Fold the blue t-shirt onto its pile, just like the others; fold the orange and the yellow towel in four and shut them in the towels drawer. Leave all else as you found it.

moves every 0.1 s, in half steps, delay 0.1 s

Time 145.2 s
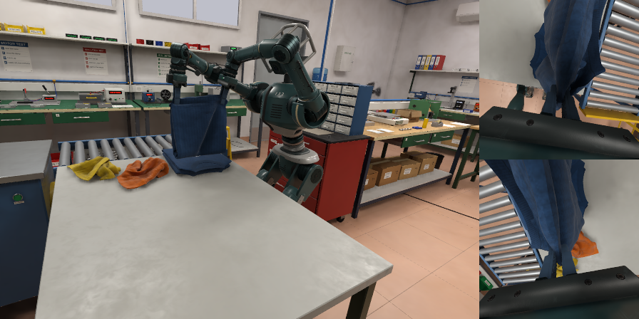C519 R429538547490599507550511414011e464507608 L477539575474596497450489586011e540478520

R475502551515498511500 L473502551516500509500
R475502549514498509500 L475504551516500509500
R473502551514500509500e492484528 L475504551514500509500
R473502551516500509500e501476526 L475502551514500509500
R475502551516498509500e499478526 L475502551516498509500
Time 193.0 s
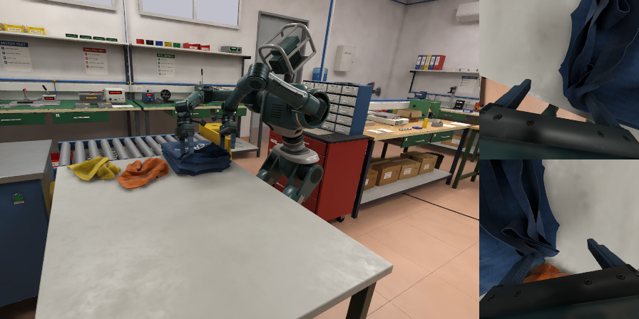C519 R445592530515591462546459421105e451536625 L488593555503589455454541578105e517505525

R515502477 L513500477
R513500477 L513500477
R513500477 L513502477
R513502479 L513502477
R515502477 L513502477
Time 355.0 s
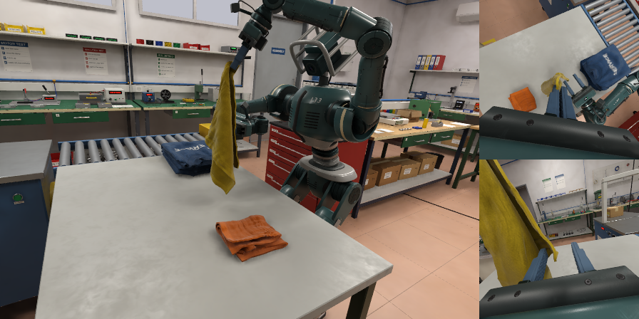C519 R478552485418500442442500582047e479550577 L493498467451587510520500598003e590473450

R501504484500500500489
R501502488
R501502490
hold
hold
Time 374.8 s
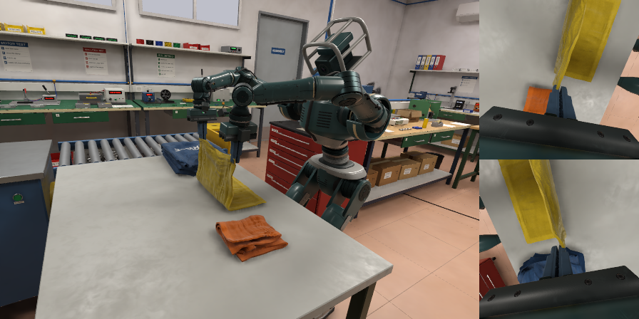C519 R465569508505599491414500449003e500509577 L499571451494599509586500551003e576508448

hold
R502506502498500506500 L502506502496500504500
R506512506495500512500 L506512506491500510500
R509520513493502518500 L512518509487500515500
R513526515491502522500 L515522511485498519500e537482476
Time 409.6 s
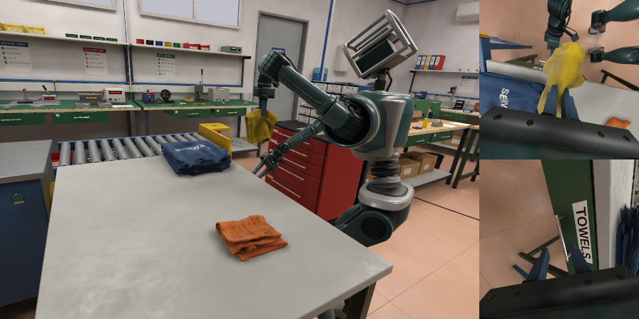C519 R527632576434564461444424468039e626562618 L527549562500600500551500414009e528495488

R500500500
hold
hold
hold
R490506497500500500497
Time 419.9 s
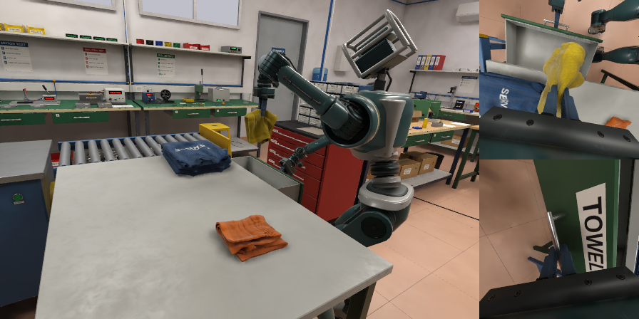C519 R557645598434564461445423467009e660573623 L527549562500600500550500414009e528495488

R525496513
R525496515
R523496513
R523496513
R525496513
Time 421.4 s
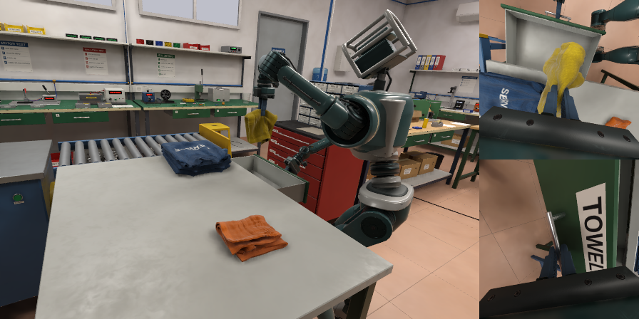C519 R565645603434564461445423467009e667573624 L527549562500600500550500414009e528495488

R525494513
R525494513
R523494513
R523494513
R525494513
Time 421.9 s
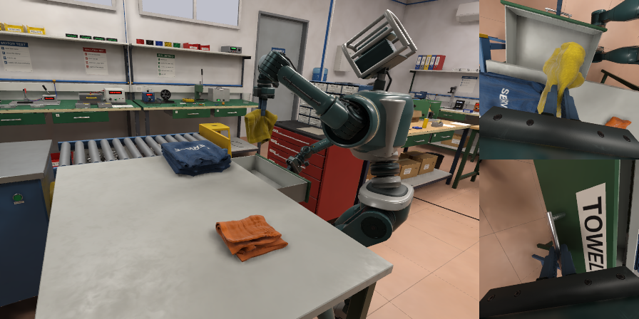C519 R568645604434564461445423467009e670572624 L527549562500600500550500414009e528495488

R525494513
R525494513
R525494513
R525494513
R525494513
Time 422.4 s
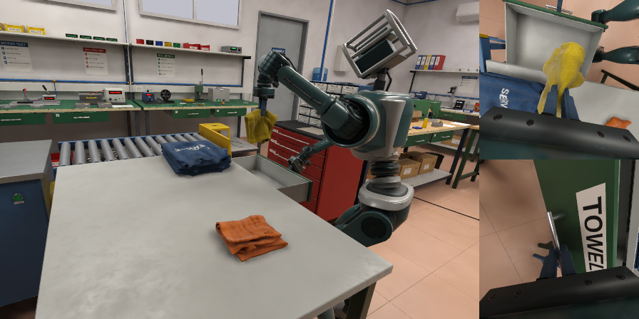C519 R570645606434564461445423467009e672572624 L527549562500600500550500414009e528495488

R525494511
R525494511
R523494511
R525494511
R523494511
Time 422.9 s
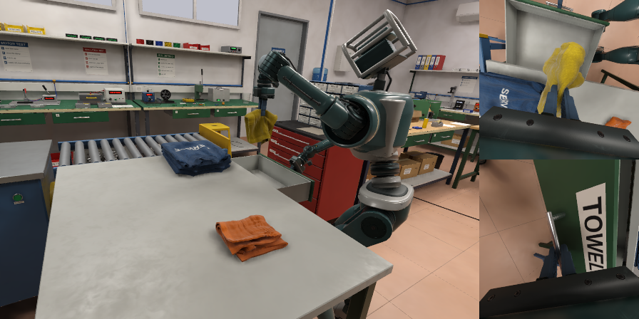C519 R573645608434564461445423467009e674572624 L527549562500600500550500414009e528495488

hold
hold
R502498500500500500500
hold
R502498500
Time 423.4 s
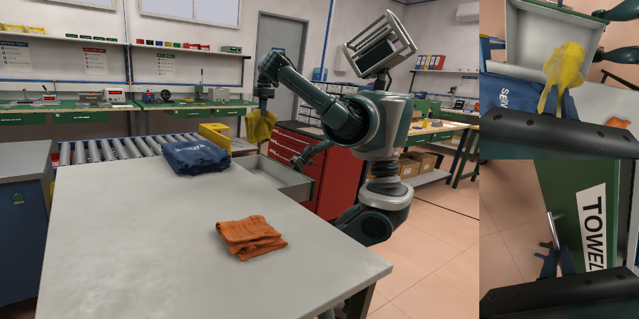C519 R574645608434564461445423467009e675572624 L527549562500600500550500414009e528495488

hold
hold
R500500500
hold
hold
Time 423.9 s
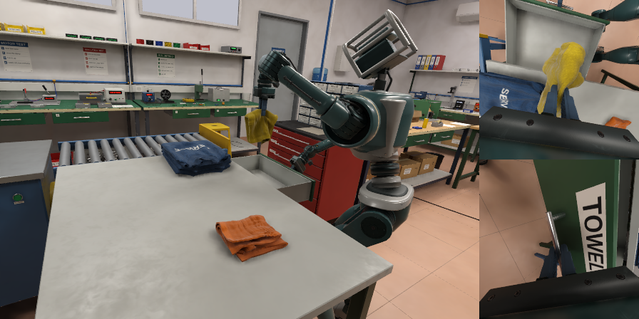C519 R574645608434564461445423467009e675572624 L527549562500600500550500414009e528495488

hold
R506496502500500500507
R512494505500498500511
hold
R506498500500500500508
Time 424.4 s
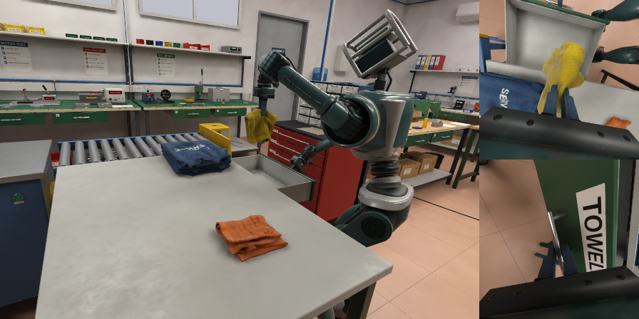C519 R574645608434564461444424467014e676571624 L527549562500600500550500414009e528495488

R500500498
hold
R498500500
hold
hold
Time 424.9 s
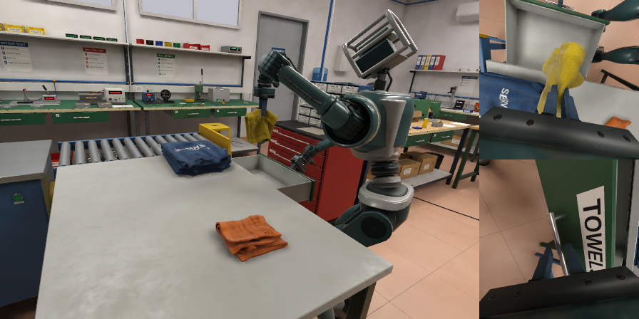C519 R576644609434565461445424467026e676571624 L527549562500600500550500414009e528495488

hold
hold
hold
R502500498
hold
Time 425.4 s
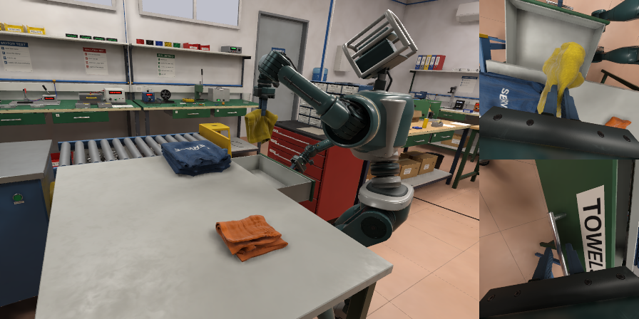C519 R575644609434565461445424467026e676571624 L527549562500600500550500414009e528495488

hold
hold
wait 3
R508492506 L500500500500490500500
R517484513500500500503 L502500500500482500500
R527474518 L502500500500472500500
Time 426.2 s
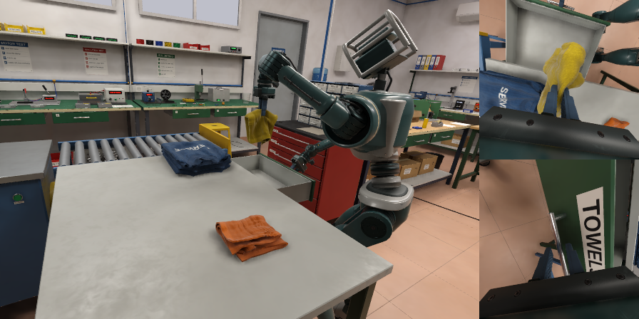C519 R577643609434565461445424467027e677570624 L527549562500600500554500416009e528495488

R531466520500502500500 L504502500500466500500
R527460520500506496500 L504502500500464500500
R521458515500508494504 L504502500500464500500
R517454511501512490500 L502502502500464500500
R516452509501518486500 L502504502500464502500
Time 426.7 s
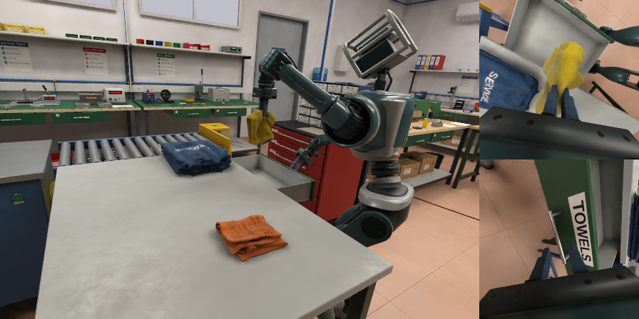C519 R584633614435567464441426469033e685562626 L528550562500600500576499435009e529494488

R514450507503520486500 L504504502502462502500
R514450505501520486505 L504504502502462500500e508488502
R512448505501520486500 L504504504500464500500
R512448505501520484500 L504502504500464500500
R510450503501520484500 L504504504500462500500
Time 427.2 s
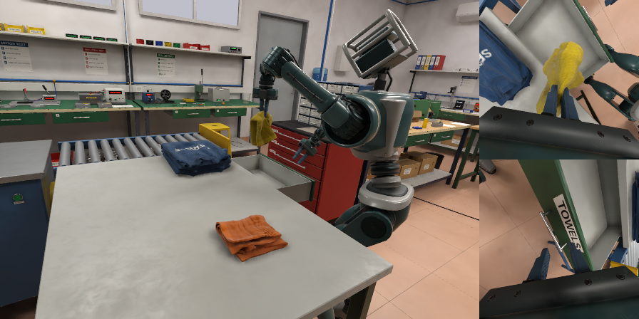C519 R588620615439576477427435480038e691551627 L529551563500600500593500464009e530492489

R508448502501520486505 L504504502500462500500
R506450502501520486500 L504504504500464500500
R506452500501520486500 L504504504500464500500
R502454498499522486500 L504504502500464500500
R502456498495526488500e490480505 L506502502500464500500
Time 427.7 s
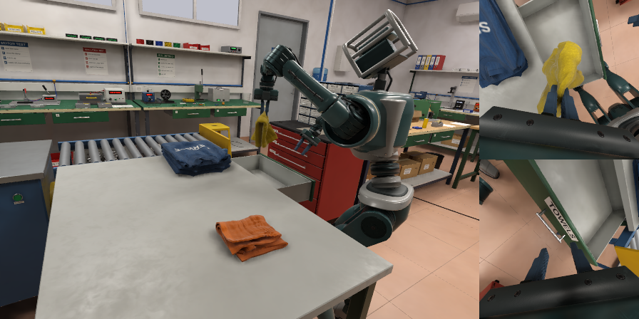C519 R590608615446583487417445493043e693545627 L530552564500600500600500493009e532490490

R500456498493528490500e492480506 L506502504500464500500
R500458498489530489503e494492504 L506504504500464502500
R500460496487532489500e490496503 L506504504500464500500
R500462496489532489500e488492505 L506504502500464500500
R498460496488532491500e484490505 L506504502502464500500
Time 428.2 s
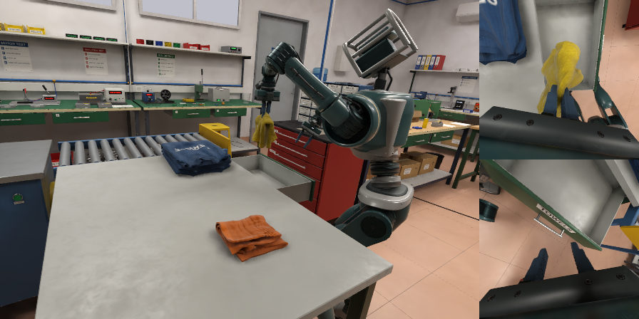C519 R590595615453588494413455523046e691542629 L532553565500600500596500528009e534488491

R498462496488532491500e486488507 L506504504500464500500
R496462494489532489500e480490507 L508502504500464500500e516490507
R496464494487532489500 L508502504500464500500
R496464494487532489503 L508502504500464500500
R494468494488530491500 L506506502500466500500
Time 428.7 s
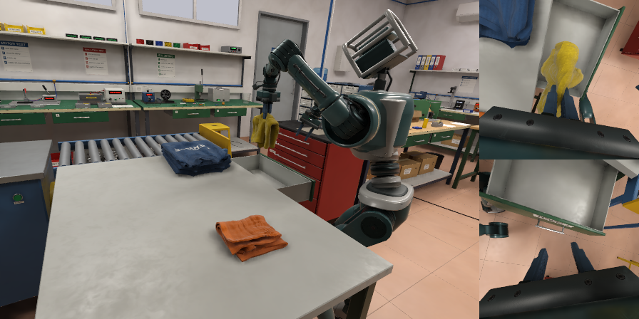C519 R590585613460592497421468552046e686539630 L533554566500600500582500557008e537486492

R494472494492524494500 L504502504500472502500
R496482494494518494500 L504500502500480500500
R498490498 L504500502500488500500e496504500
hold
R500500500500500500500
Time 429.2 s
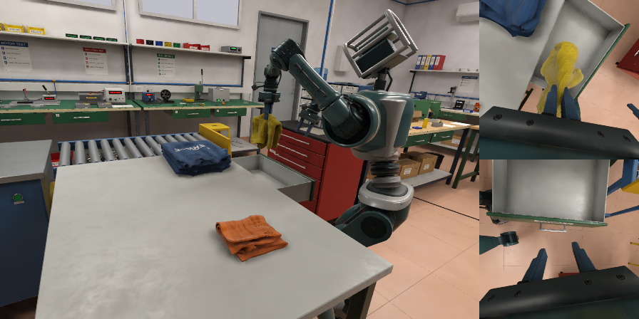C519 R589579612465594498430475566049e681537632 L535554567500600500570500571008e538485494

hold
hold
hold
hold
hold
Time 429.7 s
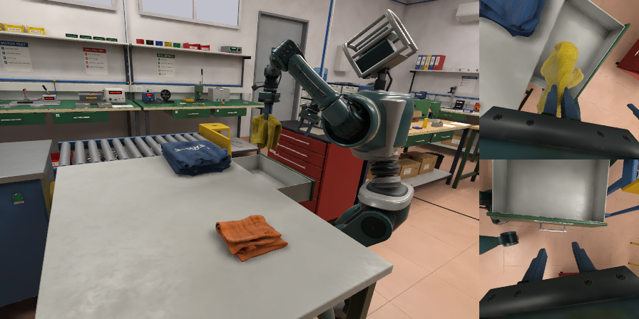C519 R589579612465594498430475566049e681537632 L535554567500600500570500571008e537485494

hold
hold
hold
B499499504
B497497512
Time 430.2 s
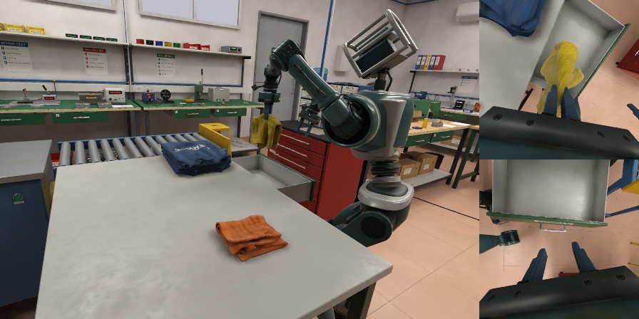C519 R589579612465594498430475566049e681537632 L535554567500600500570500571008e537485494

B494496522
L500500498 B492494530
B490493537
B488491545
B487489552
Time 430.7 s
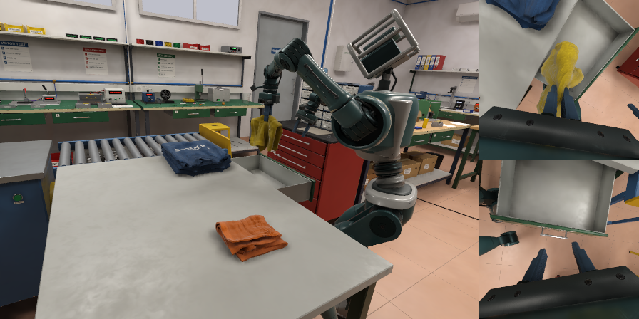C519 R584579607465594495424475560049e673537635 L533555558500600500564500577008e543485485

B485488558
B484487564
B483486570
B482485574
B481484577
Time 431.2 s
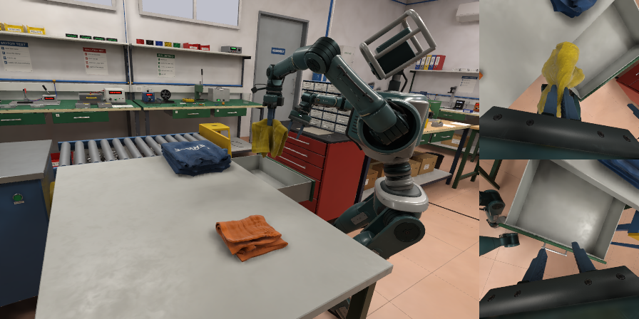C519 R571579591468594486411475539049e654537640 L535555530500600500542500591008e560485464

B480483580
B479483583
B479483584
B479483583
B480483582
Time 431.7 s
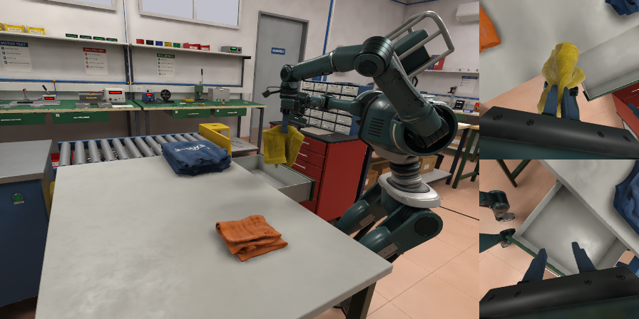C519 R563579570473594478404475513049e626537640 L545554502500600500516500599008e589485444

B480483581
B481483579
B481484576
B482485572
B483487567
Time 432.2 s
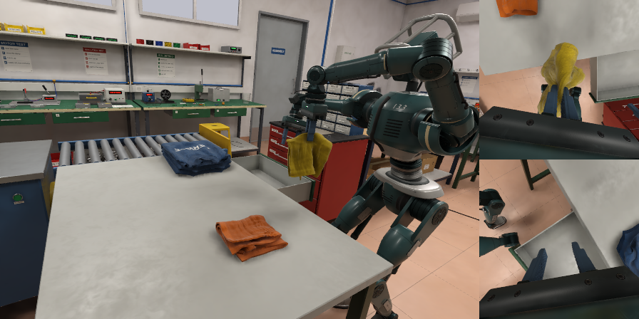C519 R560579547481594471404475484049e600537631 L563554476500600500486500599008e623485433

B485488561
B486489554
B488490548
B490492541
B492494533
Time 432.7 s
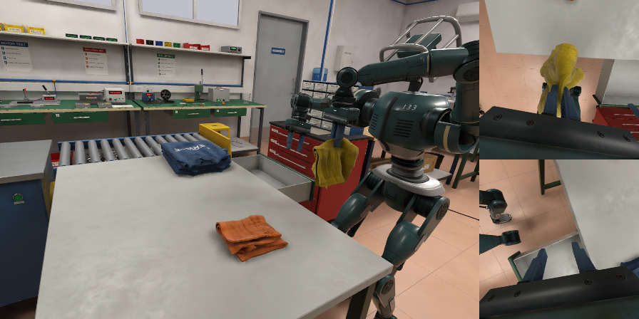C519 R564579528488594467411475462049e583537620 L583554460500600500463500593008e649485432

B493495524
B495497516
B498498508
hold
hold
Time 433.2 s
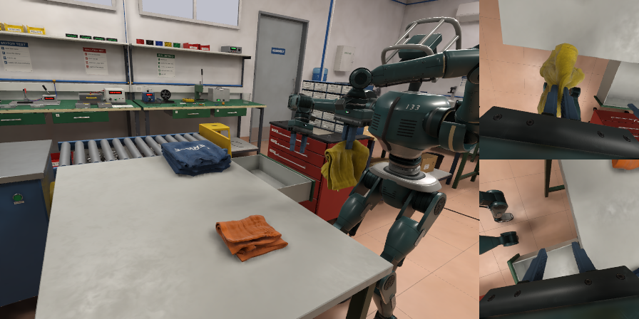C519 R565579523490594466414475456049e578537615 L589554456500600500457500590008e659485434

hold
hold
hold
hold
hold
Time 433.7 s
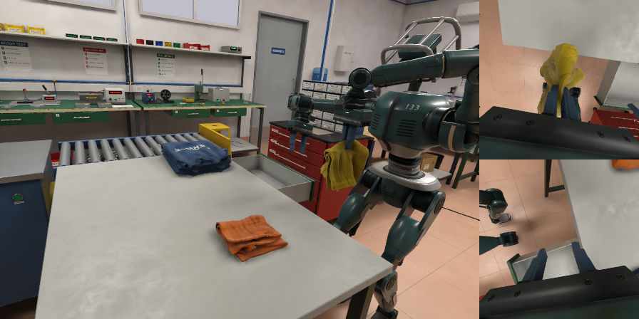C519 R565579523490594466414475456049e578537616 L589555456500600500457500590008e659485434

hold
hold
hold
hold
B500497500
